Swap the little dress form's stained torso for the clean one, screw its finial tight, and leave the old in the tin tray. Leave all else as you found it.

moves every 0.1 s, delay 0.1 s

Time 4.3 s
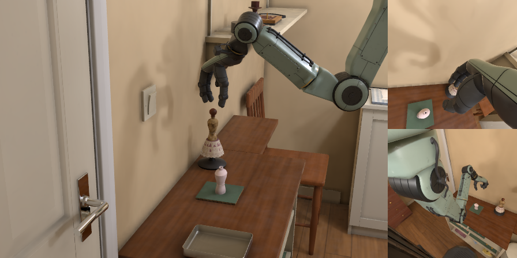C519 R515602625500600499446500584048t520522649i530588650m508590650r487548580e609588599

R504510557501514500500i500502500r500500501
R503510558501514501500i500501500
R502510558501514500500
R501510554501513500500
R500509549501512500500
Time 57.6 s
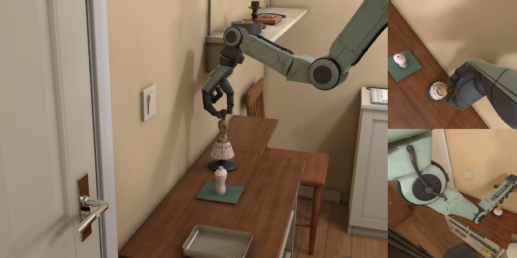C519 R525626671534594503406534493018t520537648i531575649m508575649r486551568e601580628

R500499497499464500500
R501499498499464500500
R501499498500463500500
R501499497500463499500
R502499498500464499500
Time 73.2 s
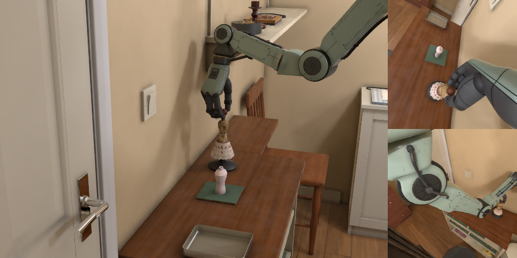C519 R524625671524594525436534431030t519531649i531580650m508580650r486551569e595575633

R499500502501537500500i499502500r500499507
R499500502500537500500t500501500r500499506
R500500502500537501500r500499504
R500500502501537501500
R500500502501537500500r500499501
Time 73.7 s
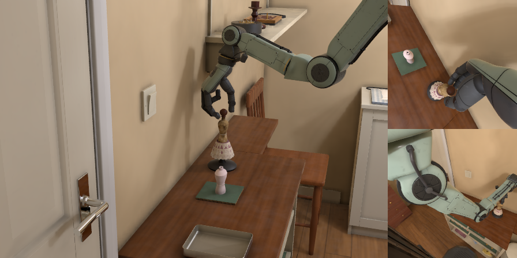C519 R525625671534594503407534491034t520530649i530583650m508582650r486549579e600579629

R500500501500536500500
R501500501501536503500
R502500501503537506500
R503500500505536507500
R503499499506535507500
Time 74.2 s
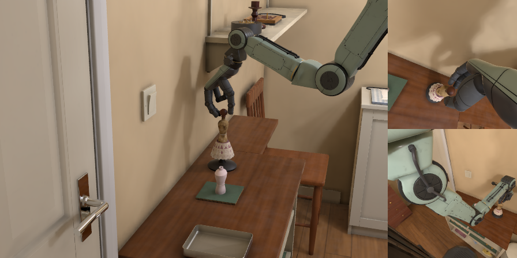C519 R525625672523596484422528555034t520530649i530583650m508582650r486548579e606584623

R503500499507535506500
R501500499508535505500
R501500498509535503500
R501501498509535502500
R500501498509536501500
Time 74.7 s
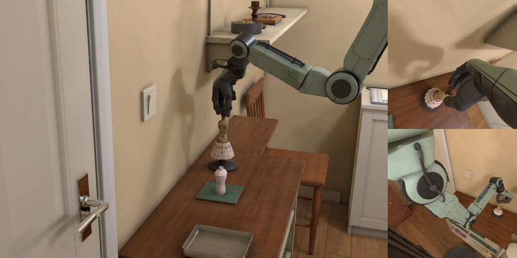C519 R525625671503599489473511596034t520530649i530583650m508582650r486548579e611588614

R499500497509536500500
R499500498507525499500
R499500499503510499500
hold
hold
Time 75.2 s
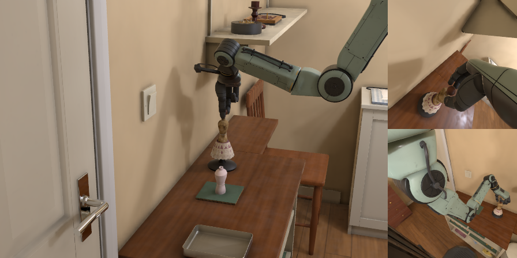C519 R525625671500600500516500599034t520530649i530583650m508582650r486548579e604585612

R501500500500500500500
R500500500t500501500m500499500
Rt500505500i500497500m500496500
Rt500508500i500494500m500492500
Rt500510500i500491500m500490500
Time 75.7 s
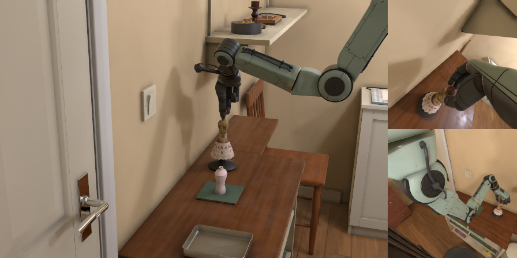C519 R525625671500600500516500599029t520533649i530581650m508580650r486548579e604585612

Rt500504500i500491500m500495500
Rt500498499i500496500m500500499
Rt500506498i500499499m500497498
Rt501513497i499498499m500495498r500501497
Rt501514497i499497499r500500496
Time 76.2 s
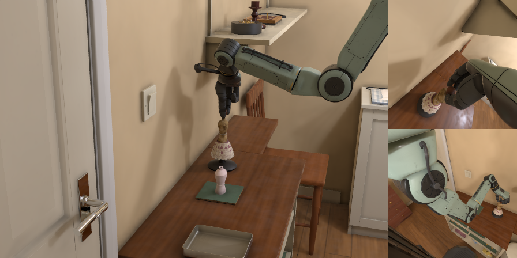C519 R525625671500600500516500599020t520536649i531576650m508574649r486548579e604585612

R500500500500490500500i499496499m500495499
R500500501500475500500m500494498r500500497
R501500501500468500500i499495498r500500497
R501500501500466500500t501514496i499494498m500493497r500500497
R500500500500466500500t501515495r500501497
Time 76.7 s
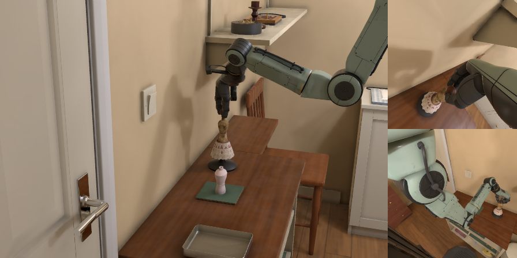C519 R525625671501600500479500598018t520537649i530576650m508574650r486548573e611588611

R500500500499466501500r500501497
R500500501499466501500i499493498m499493497r500501497
R501500501500467501500r500501497
R500500500500468501500
R500500500499469501500
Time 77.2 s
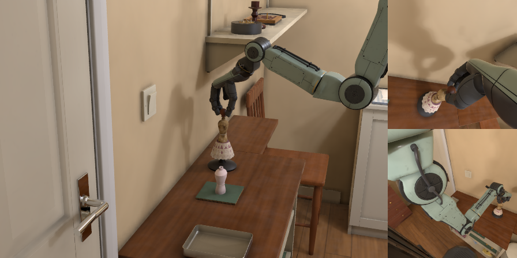C519 R525625671501600500424500565018t520538648i530576650m508574650r486550569e621591611

R500500501499469500500t501514496r500502499
R500500501500469500500
R500500500500468500500
R500500500499467500500
R500499501499471500500
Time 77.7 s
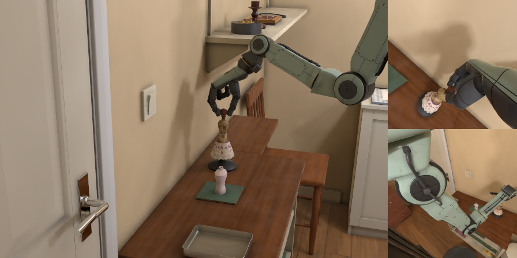C519 R525625671500600501400500510018t520538648i530576650m507574649r486552567e620590618

R500499500499485500500
R500498500
R500495499500500500500
R500494499
R500496500
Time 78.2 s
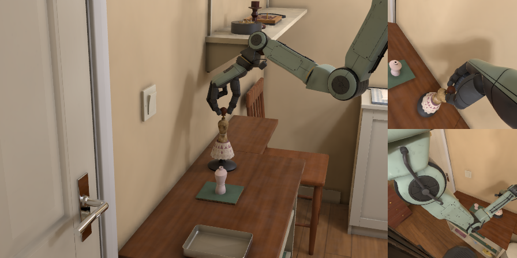C519 R525624671500600500401500490018t520538648i530576650m507574649r486552567e616587623

hold
hold
hold
hold
R500492497
R499485493
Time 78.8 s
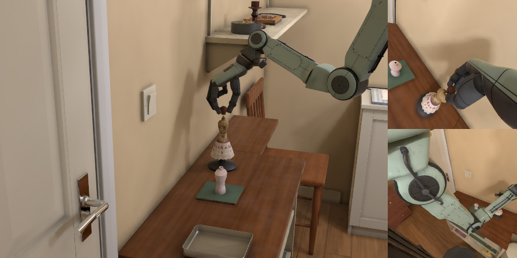C519 R525623671500600500400500490018t520538648i530576650m507574649r486552567e616587623

R497489482500501500500
R495498471500502500500
R494514463500503500500
R493529461500504500500
R494541466500503500500
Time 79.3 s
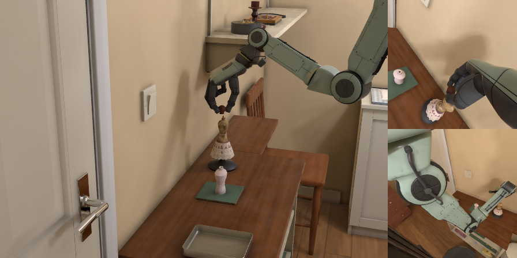C519 R523621660500600500400500493018t520538648i530576650m507574649r486552567e618589617

R495548474500503500500
R497554481500504500500
R498556486500504501500
R499556491500503501500
R500554494500503501500t500514497
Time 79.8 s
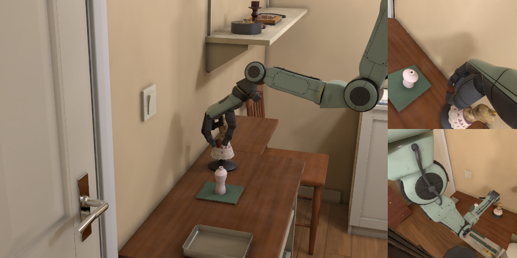C519 R520648646501600500400501500018t520538648i530576650m507574649r486552567e625592609

R500547497500503501500
R500540499500503501500
R500528500
R501518500
R501509500
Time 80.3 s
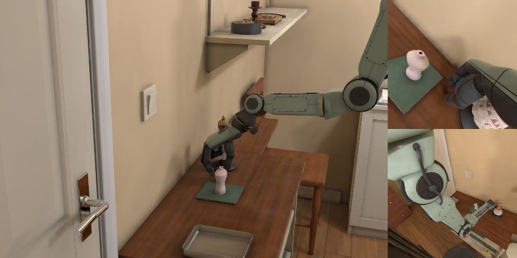C519 R520672644501600499400501505018t519538649i530576650m507574650r486552567e623592609

hold
hold
hold
Rt501510497i499495499m500495499
Rt500503499i500498499m500498499
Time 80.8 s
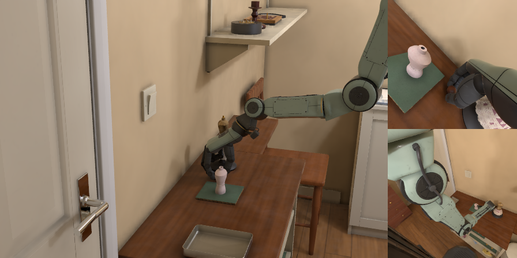C519 R520674644500600500400500505017t519538649i530575649m507574649r486552567e623592609

R500500500500501500500t500499500i500501500m500501500
hold
Ri500501500m500501500
R499500500500501500500t500499500i500501500m500501500
R500499500t500497500i500503500m500503500
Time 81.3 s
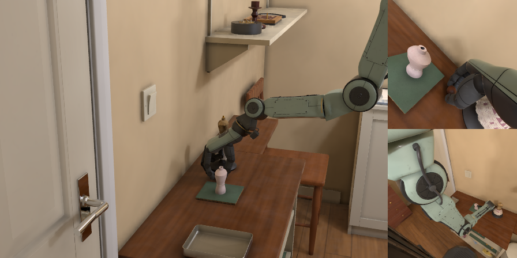C519 R520674644500600500400500506020t519536649i531577649m507575650r486552567e623592609

R500497500t500492500i500507500m500507500r500498503
R500490500500499500500t500490500i500510500m500510500r500497507
R500482500t501489499i500512500m500511500r500497508
R500470501t501490499i500512500m501511500r500498507
R500460501500501500500t500492500m501508500r500499505
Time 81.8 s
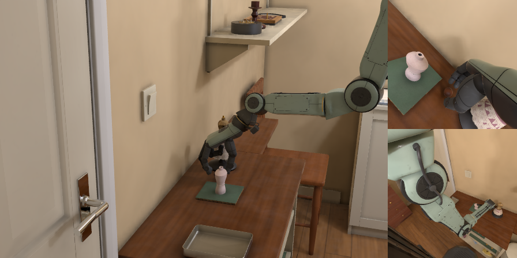C519 R520668644500600500400500505045t519524648i531590650m508587650r486549575e624592608

R500451503500503500500i500503500
R501445505500504499500i500499500r500500502
R502444510500504499500
R502445515500504499500
R503449523499504499500
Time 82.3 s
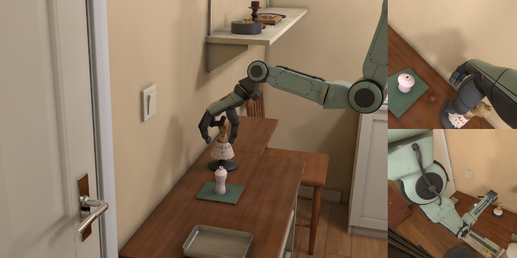C519 R521639648499600500401499512057t519518649i531594650m508594650r486548579e627593607

R504456532499504499500
R506469538500503499500
R506483541500503499500
R505496534
R504502524500502500500
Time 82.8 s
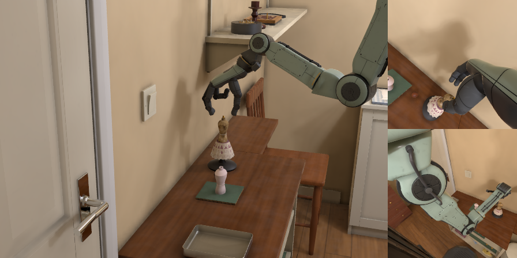C519 R524622666500600500402500518056t519518649i531594650m508594650r486548579e620590615

R502503513
R501501506
hold
hold
hold
R500509502
